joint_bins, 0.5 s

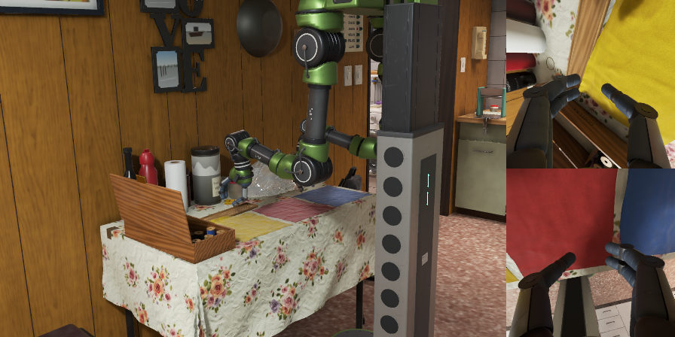R joints -7 -10 116 30 -98 108, 392 -152 102, -2 -17 -99, -9 -98 17, 43, tips 0 -31 145, 12 30 147, -12 30 147. L joints -5 -1 107 7 -112 16, 511 182 107, 53 2 -85, -83 -19 -53, 31, tips 0 25 146, 12 -23 147, -12 -23 147. Torso joints 674. Base. Camera -782 1545 647, 64 -74 -22, -76 -65 -3

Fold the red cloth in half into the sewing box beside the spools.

123 117 135 134 139 132 88 128 128 128 128 128 128 128 128 128 106 141 109 173 149 218 62 128 128 128 128 128 128 128 128 128 128 128 128 128
